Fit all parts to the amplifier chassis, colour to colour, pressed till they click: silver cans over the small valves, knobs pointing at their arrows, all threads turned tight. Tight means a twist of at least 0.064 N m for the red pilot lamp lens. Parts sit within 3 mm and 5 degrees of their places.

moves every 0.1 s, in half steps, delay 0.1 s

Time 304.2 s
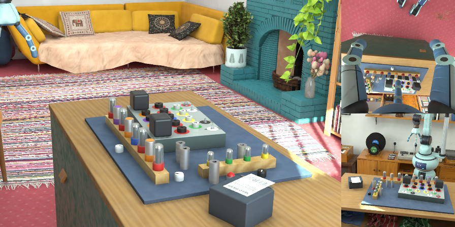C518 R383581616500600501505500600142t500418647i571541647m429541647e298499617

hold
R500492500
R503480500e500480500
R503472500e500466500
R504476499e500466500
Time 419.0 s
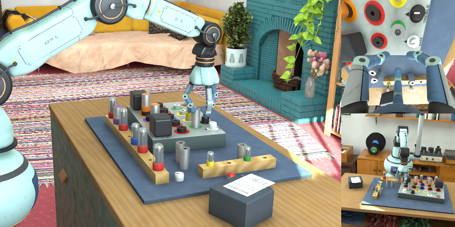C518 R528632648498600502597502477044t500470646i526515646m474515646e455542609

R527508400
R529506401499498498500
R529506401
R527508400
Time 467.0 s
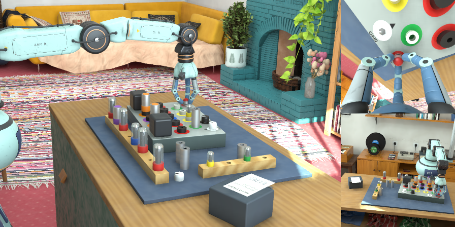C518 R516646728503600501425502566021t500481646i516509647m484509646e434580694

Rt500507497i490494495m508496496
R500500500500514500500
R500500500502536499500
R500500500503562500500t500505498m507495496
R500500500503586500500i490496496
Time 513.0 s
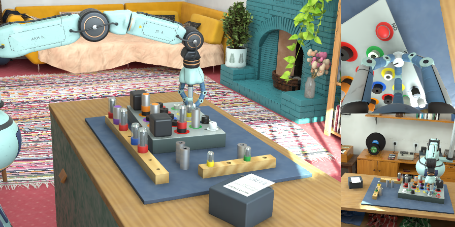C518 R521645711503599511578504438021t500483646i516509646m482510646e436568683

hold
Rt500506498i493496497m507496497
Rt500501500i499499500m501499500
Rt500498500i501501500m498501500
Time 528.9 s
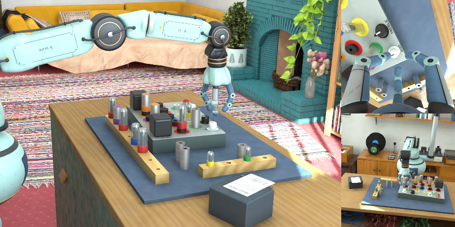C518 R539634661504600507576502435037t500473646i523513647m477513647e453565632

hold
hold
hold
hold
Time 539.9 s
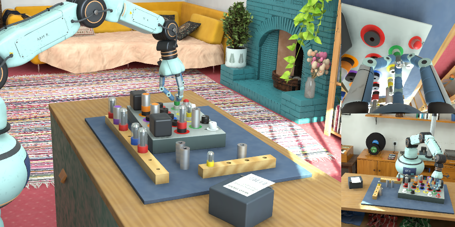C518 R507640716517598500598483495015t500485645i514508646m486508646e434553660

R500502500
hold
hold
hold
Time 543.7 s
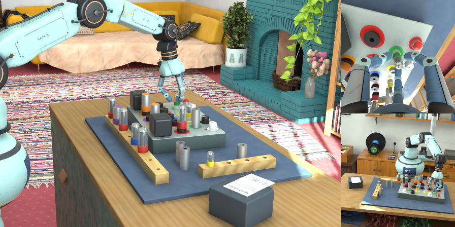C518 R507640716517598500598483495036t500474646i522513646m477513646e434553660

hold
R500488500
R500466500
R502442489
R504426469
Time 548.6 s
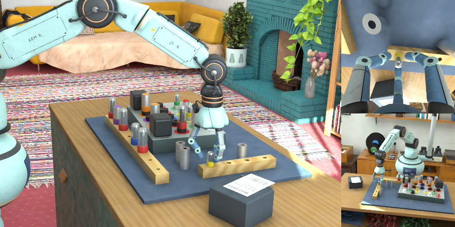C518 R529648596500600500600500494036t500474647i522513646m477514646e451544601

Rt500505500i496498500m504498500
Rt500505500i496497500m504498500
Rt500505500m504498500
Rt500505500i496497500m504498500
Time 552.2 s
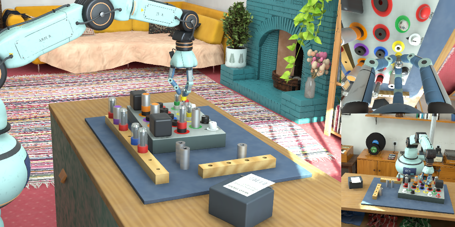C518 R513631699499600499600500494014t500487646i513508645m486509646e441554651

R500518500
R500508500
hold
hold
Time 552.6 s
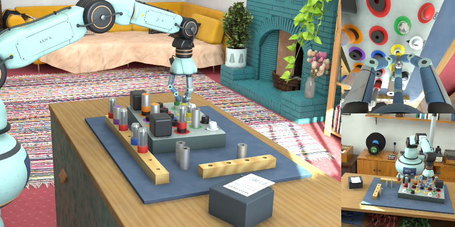C518 R512636700500600500600500494014t500487646i513508646m486509646e442556652

hold
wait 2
R497502500499500498500
R497504500497500500500
R497506500
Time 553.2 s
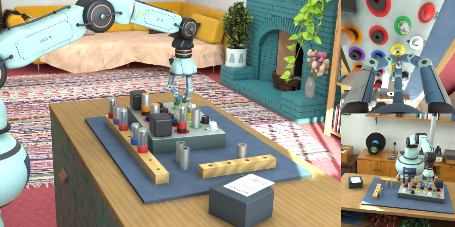C518 R512636700500600499600500494014t500487646i513508646m486509646e441555652

R498510501
R498508501
R500510500
R500510500
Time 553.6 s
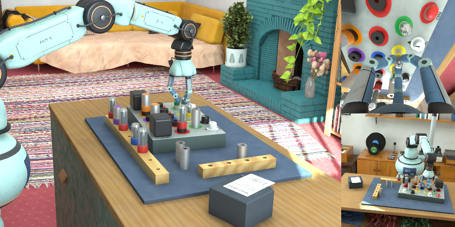C518 R512637700500600499600500494014t500487646i513508646m486509646e442556652

R500510500
R500510500
R500510500
R500512500t499521487i474486481m529483478
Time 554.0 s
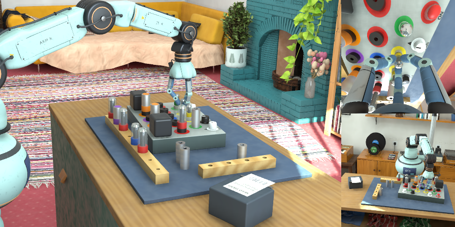C518 R512639700500600499600500494014t500487646i513508645m486509646e442557652

R500516500t499524485i471484478m532482475
R500520500t499526483i468482474m534480471
R500524500498500501500t499527481i467481472m535479469
R500528500t500528481i467480471m534479471
R503502500500500500500
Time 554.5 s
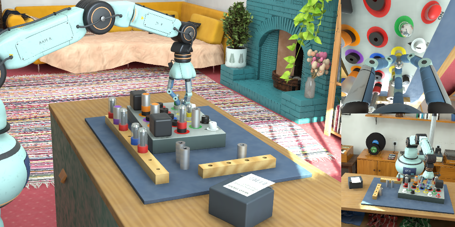C518 R512640700500600499600499494013t500488645i513507645m486509645e442557653

hold
hold
R500502500500500500500
hold
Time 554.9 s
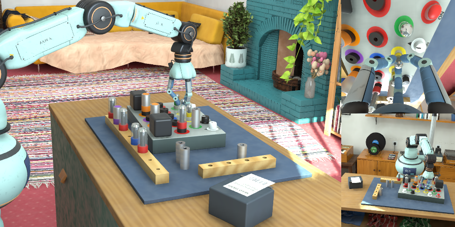C518 R512640700500600499600500494013t500487645i512507645m486509646e442557652

hold
R500498500
R500494500
Rt500526483i469482475m532481474
R500494500500500500500t500527482i468482473m533481473
Rt500528481i467481471m534480471
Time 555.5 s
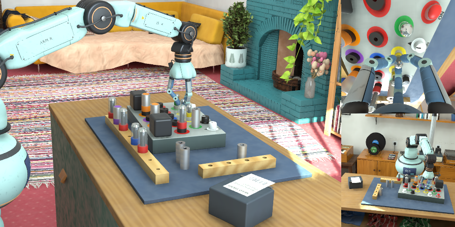C518 R512640700500600498600500494013t500487645i513507645m486509646e442556652

hold
R500500500
hold
hold
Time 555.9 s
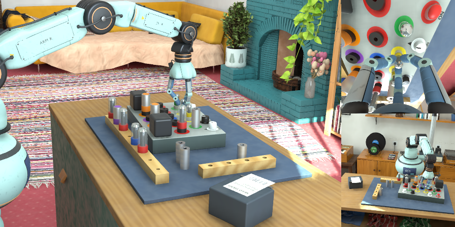C518 R512640700500600499600500494013t500487645i513507645m486509646e442557652

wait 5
Rt500527482i468482473m533480473
R500498500t500514493i483490490m518489490
R500496500t500499500i500500501m500500501
R500494500t500498500i502501500m498501500
Rt500496499i503502499m497502499
Rt500488499i510506499m491505499
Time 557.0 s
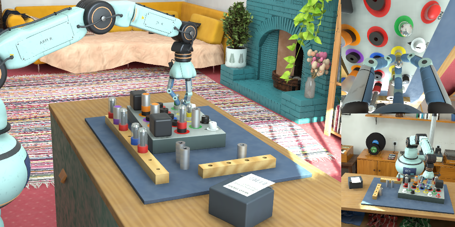C518 R512639700500600498600500494018t500485646i514508647m484510647e442556652

Rt500484500i513508500m487507499
Rt500488501i510506501m492504500
Rt500495501i505503501
Rm500500501
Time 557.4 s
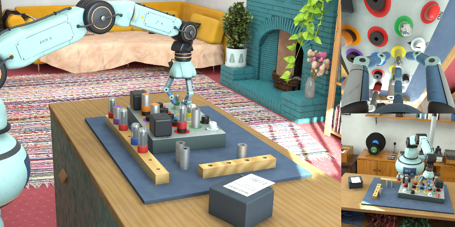C518 R512639700500600499600500494044t500470646i526515646m473516646e442556652

hold
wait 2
R500486500
R500464500
R500442487
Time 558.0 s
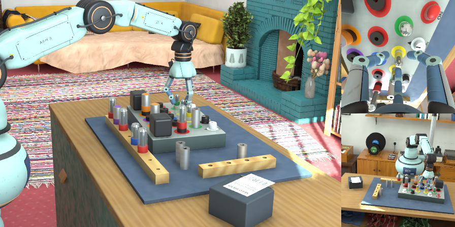C518 R512638700500600498600500494046t500469647i527516646m473516647e442556652

R499428468
R498428441
R498446414
R499468398
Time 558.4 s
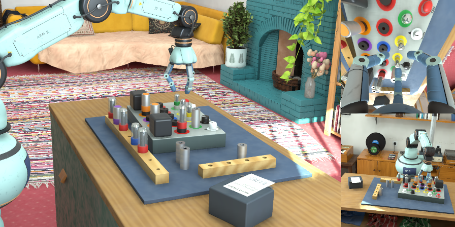C518 R512625695500600499600500494046t500469647i527516646m473516647e439545647

R499482391
R500492393
R499498391
R498500394
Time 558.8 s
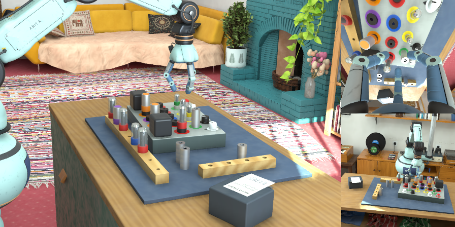C518 R512619670500600499600500494046t500469647i527516646m473516647e436531634

R500498393
R499498391
R499498391
R500500393500500500500
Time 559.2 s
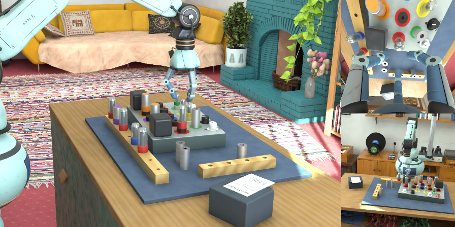C518 R512618646500600499600500494046t500469647i527516646m473516647e433523623

R499506396
R499518396
R499534398
R499554416
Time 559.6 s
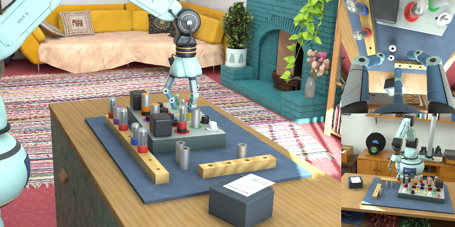C518 R512620622501600500600499494046t500469647i527516646m473516647e432520613

R501574442500498500500
R500576467
R500560487
R499540498
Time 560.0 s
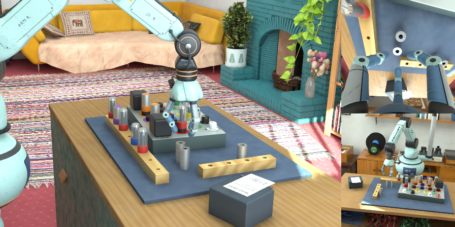C518 R512632609500600500600500494046t500469647i527516646m473516647e437524607

R498522501
R500512500
hold
hold
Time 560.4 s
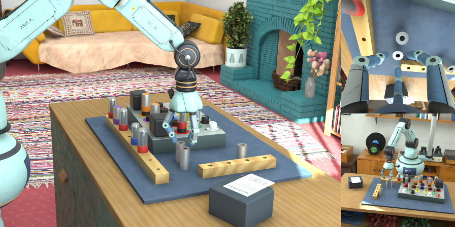C518 R511641608500600500600500494046t500469647i527516646m473516647e440527607

hold
hold
R500506503501502502500
R498516504
R498526501
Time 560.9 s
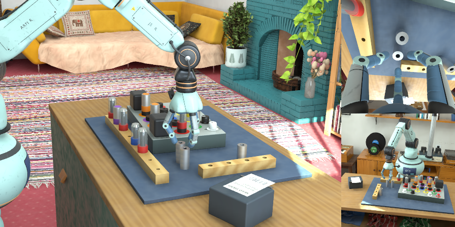C518 R511641608500600500600500494046t500469647i527516646m473516647e440527607

R500530500
R500530500
R500528500
R500520500
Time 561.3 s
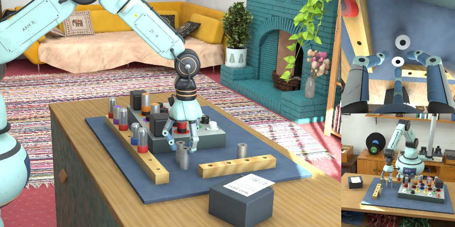C518 R511647608500600500600500494046t500469647i527516646m473516647e442530607

R500512500
hold
hold
R500500500
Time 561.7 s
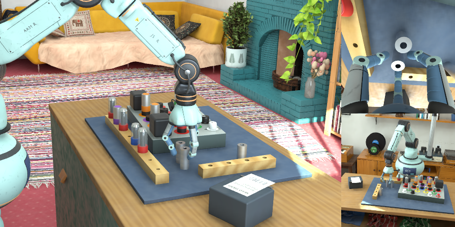C518 R511650608500600500600500494046t500469647i527516646m473516647e444532607

hold
Rt500505500i496498500m504497500
hold
Rt500505500i496498500m505497500
Rt500505500i496497500m505498500
Rt500505500i496497500m505498500
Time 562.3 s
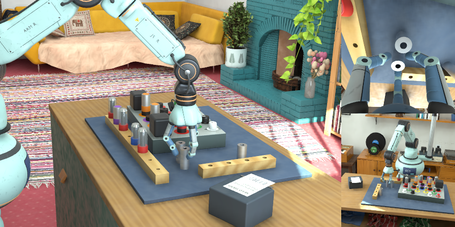C518 R511650608500600500600500494036t500475647i523513647m478513647e444532607

Rt500505500i496497500m505497500
Rt500505500i496498500m505497500
Rt500505500i496498500m505497500
Rt500499500i495498500m500500499
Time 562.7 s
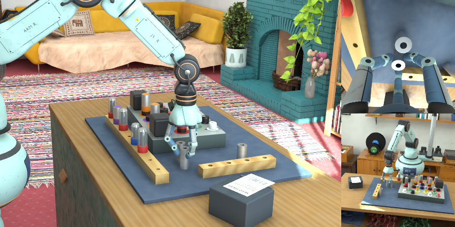C518 R511650608500600500600500494026t500480647i519511647m482511647e444532607

Rt500511495i486492493m515490492
Rt500523487i473484481m529483480
Rt500526485i472484479m531482478
R500496500t500523488i475486483m528484481
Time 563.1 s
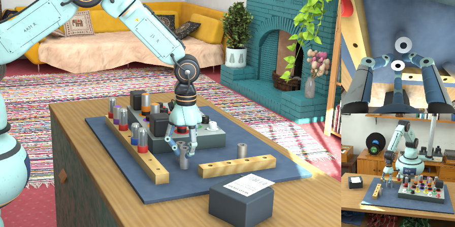C518 R511650608500600500600500494022t500481646i516509646m484510646e444532607

R500476500t500522488
R500452500500498500500
R499424506500494500500
R502404516498492501500
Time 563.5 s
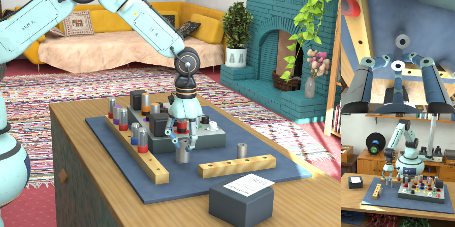C518 R511643608500600500600500495022t500481646i516509646m484510646e441529607

R503404538498490501500
R506412561500490500500t500525486i472484480m531482478
R507428580500488500500t500527484i469482476m534480474
R507446592500488500500t500530481i466480472m536479469
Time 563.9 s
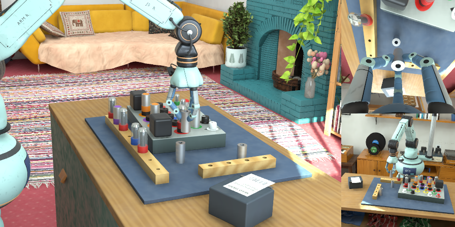C518 R512623618500600500600500502021t500482646i516509646m484510646e434521611

R508458601500488500500t500528483i469482475m534480473
R509464603501488502500t500522488i475485483m528483481
R511470604501488502500t500523488i474485482m528482480
R509472606500488500500t500522488i475485483m527483481
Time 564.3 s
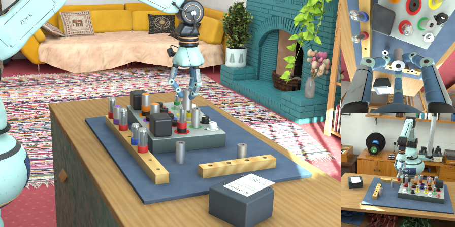C518 R514613641499600500599501512021t500482646i516509646m484510646e433522619

R508474604500488500500t500524486i472484479m530482477
R509474608502488499500t500524487i473484481m529482479
R510484607502488499500t500523487
R509500603500488500500
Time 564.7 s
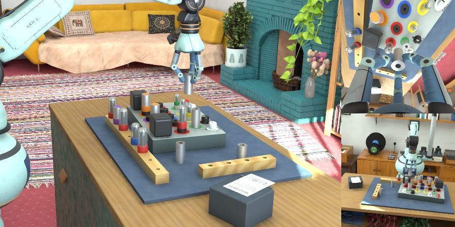C518 R516608665500600499598500521021t500482646i516509646m484510646e436528630

R509530588501490502500t500526485i470483478m531481476
R508554567503492500500t500529483i467481474m534479472
R503556538t500530481i466480472m536478470
R501546514t500525486i471483479m530481477
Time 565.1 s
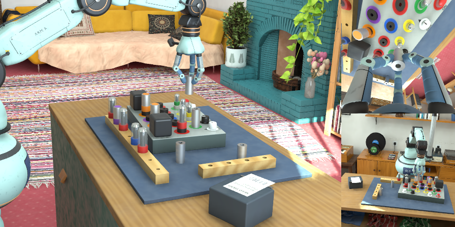C518 R517615682499600500596501528021t500482646i516509646m484509646e441541641

R500534503t500521488i475485483m527483481
R500520500
R502508499
hold
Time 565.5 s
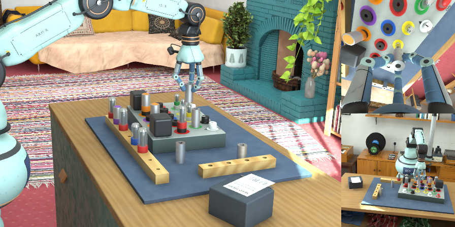C518 R517621683499600500596501528021t500481646i516509646m484509646e441544642

hold
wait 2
R500502500
R499504498497500500500
R500506497
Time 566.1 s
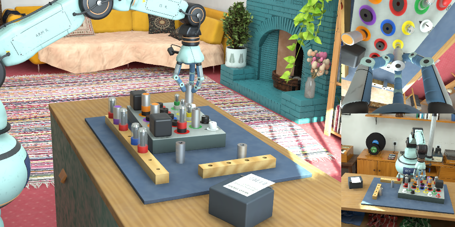C518 R517622683500600500596500528021t500481646i516509646m484509646e442544642

R502508499
R502510499
R500514500
R500522500
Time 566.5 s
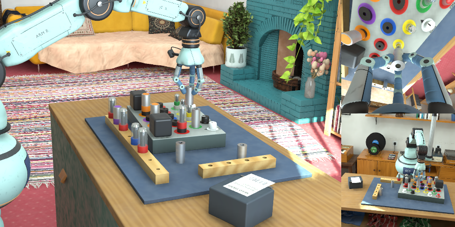C518 R517624682500600499596501528021t500481646i516509646m484509646e442545642

R500530500
R500532500
R500530500
R500524500
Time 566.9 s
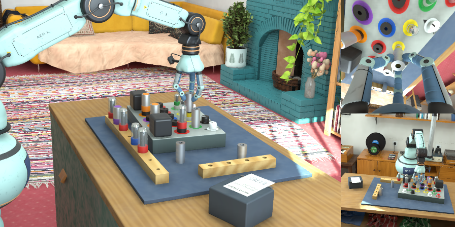C518 R517630682500600499596501528021t500481646i516509646m484509646e443546643

R500516500
R500508500
hold
hold
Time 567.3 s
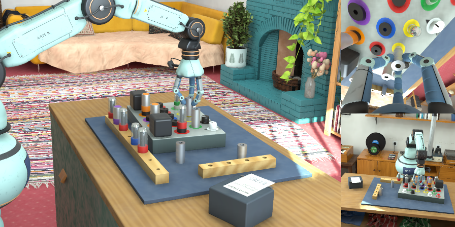C518 R517633682500600499596501528021t500481646i516509646m484509646e443548643

R500500500
R500504500
R500508500
R500510500
R500510500
R500510500
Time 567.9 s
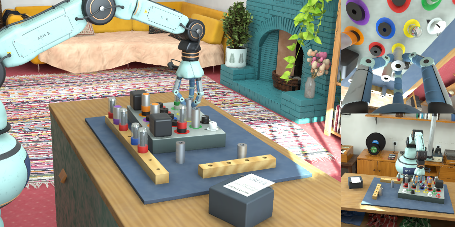C518 R517635682500600499596501528021t500481646i516509646m484509646e443548643

R500514500t499525486i472483479m529481478
R500512500t499522489i475485483m526483482
R500510500
R500510500
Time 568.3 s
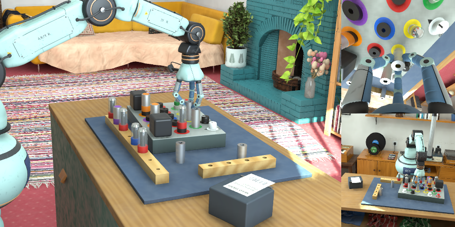C518 R517637682500600499596501528021t500481646i516509646m484509646e444549643

R500510500
R500512500t499524487i474484481m528482480
R500516500t499526485i471483478m531480476
R500520500t499529482i468481474m534479472
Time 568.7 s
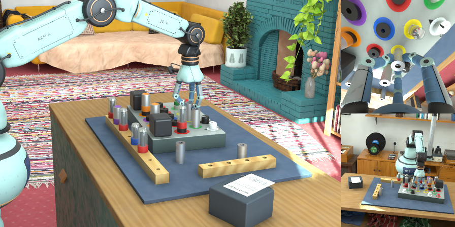C518 R517638682500600499596500528021t500481646i516509646m483509646e444550643

R500522500t499530481i467481473m535479470
R500524497t499530482
R502528499i466481473m536480471
R503502500
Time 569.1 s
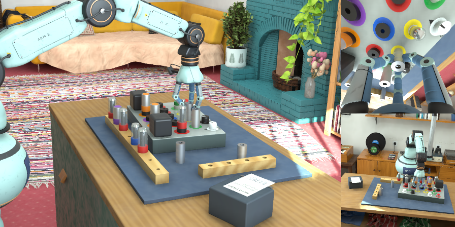C518 R517639682500600499596500528021t500482645i516509645m484509646e444550643

hold
hold
hold
hold
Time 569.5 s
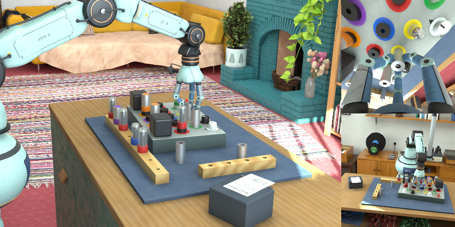C518 R517639682500600499596501528021t500482646i516509645m484509646e444550643

hold
R500500500
R500496500
Rt500527484i468482476m533480474
Rt500522488i474485483m527484481
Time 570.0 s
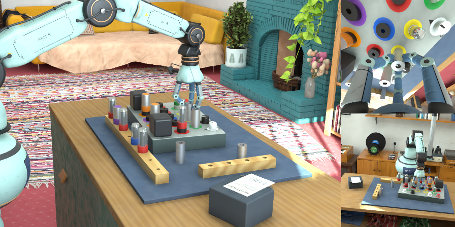C518 R517638683500600499596501528021t500482646i516509645m484509646e444550643

Rt500524486i472484480m530482478
Rt500527484i468482476m533481474
Rt500522488i474485482m528484481
Rt500508496i490494495m510494495
Rt500499500i501500500m499500500
Rt500497500i503502500m497502500
Rt500496500i504503500m496502500
Rt500490500i509506500m491506500
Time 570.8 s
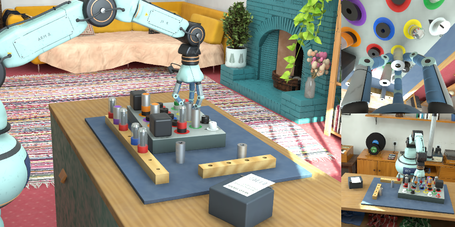C518 R517638683500600499596501528027t500478646i519510646m481511647e444550643

Rm492505500
Ri505503501
Rm498501500
hold
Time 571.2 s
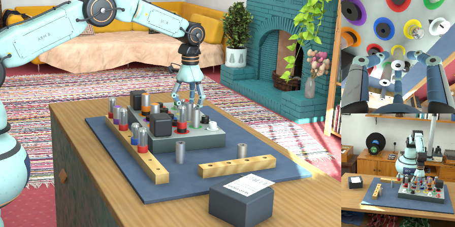C518 R517638683500600499596501528046t500469646i527516647m473516647e444549643

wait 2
R500496500
R499478498
R502460496
R508450484
R518448467500502497500
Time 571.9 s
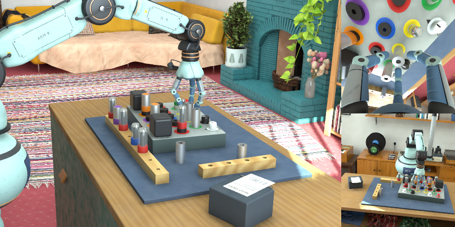C518 R517634682500600499596501528046t500469646i527516647m473516647e443548643

R533464440501504494500
R543486420501506494500
R550502410501506494500
R552512409502506493500
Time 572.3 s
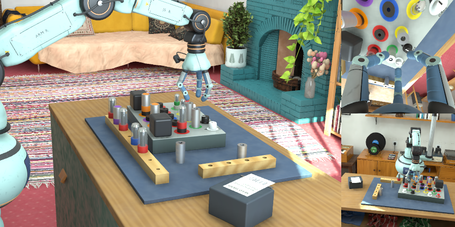C518 R524626670503600499597497526046t500469646i527516647m473516647e444544636

R550518410502508493500
R550520410502508493500
R549520411501508492500
R549520411501508492500
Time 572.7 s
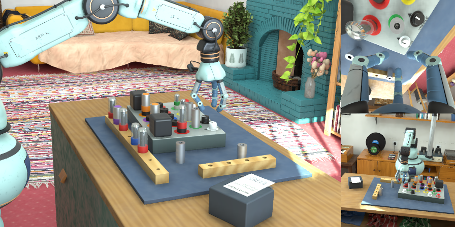C518 R536629650508600501598492520046t500469646i527516647m473516647e449546626

R550520413500506493500
R551522412501506494500
R548522417501506494500
R543522420501506494500
